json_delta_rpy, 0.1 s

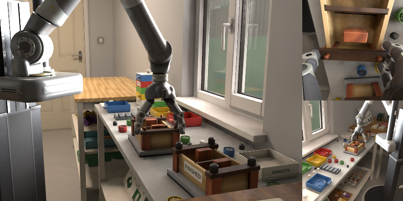R 477 206 864, 2 -3 -100, 75 67 0, 152, tips 0 -88 176, 30 77 180, 0 87 177, -30 78 181. Base. Camera 957 -800 1176, -45 87 -18, 89 46 0

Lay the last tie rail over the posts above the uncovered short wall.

{"arm": {"thumb": {"thumb_x": 0.0, "thumb_y": -1.5, "thumb_z": 0.1}, "index": {"index_x": 0.0, "index_y": 2.7, "index_z": 0.0}, "middle": {"middle_x": 0.0, "middle_y": 1.2, "middle_z": 0.0}, "ring": {"ring_x": 0.0, "ring_y": 2.3, "ring_z": 0.0}}}
